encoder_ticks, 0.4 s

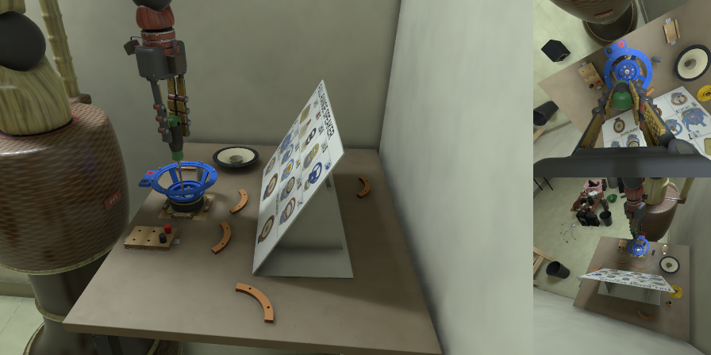R joints -1 -1 16 131 1 34 11, 397 10 211, 1 1 -100, 20 98 1, 31. Torso joints 246. Camera 828 -681 539, -26 83 -49, 95 30 -1
2038,2032,2231,3536,2063,2431,2174,31,246

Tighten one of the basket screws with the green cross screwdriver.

2028,2028,2240,3534,2045,2425,2859,22,246
